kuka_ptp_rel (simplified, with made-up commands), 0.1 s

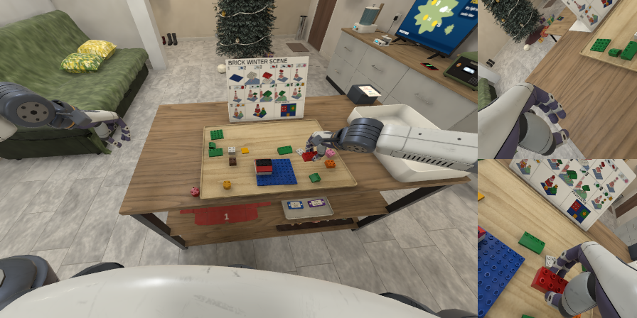R joints 103 60 -119 115 54 -48 62, 548 -243 895, 1 0 -100, 98 18 1, 25, tips 15 27 124, 25 67 126, 8 68 125, -10 42 56, -22 42 51. L joints 62 95 -59 116 84 -55 15, 468 429 991, 0 0 -100, -99 17 0, 16, tips 15 -31 124, 24 -62 126, 6 -62 125, -10 -40 66, -22 -39 60. Torso joints 660. Base. Head 5 51. Camera 125 6 1366, 62 6 -78, 9 -100 0

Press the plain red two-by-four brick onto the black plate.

R: PTP_REL {A1 -0.58, A2 -2.89, A3 1.32, A4 0.94, A5 -0.92, A6 -2.82, A7 4.06}
R: GRIP(10.4)
L: PTP_REL {A1 0.01, A2 0.06, A3 0.01, A4 0.14, A5 -0.05, A6 0.00, A7 0.10}
